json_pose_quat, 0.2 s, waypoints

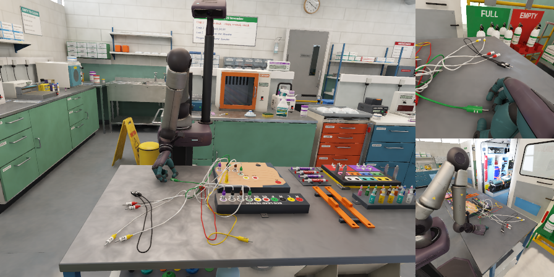R 400 -21 -2, 35 40 -85, 79 -61 3, 22, tips 17 21 106, 17 73 108, 7 43 74, -10 40 66, -21 39 59. Base. Camera 1384 43 506, -95 9 -30, 7 100 5
{"arm": {"position": [0.400, -0.021, -0.002], "rotation": [0.107, -0.861, -0.427, -0.254], "gripper": 0.022, "thumb": [0.017, 0.021, 0.106], "index": [0.017, 0.073, 0.108], "middle": [0.007, 0.043, 0.074], "ring": [-0.010, 0.040, 0.066], "little": [-0.021, 0.039, 0.059]}, "base": [0.000, 0.000, 0.000]}

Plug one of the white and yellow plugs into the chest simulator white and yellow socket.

{"arm": {"position": [0.400, -0.014, 0.012], "rotation": [0.100, -0.872, -0.405, -0.256], "thumb": [0.017, 0.020, 0.106], "index": [0.017, 0.073, 0.107], "middle": [0.007, 0.043, 0.073]}}
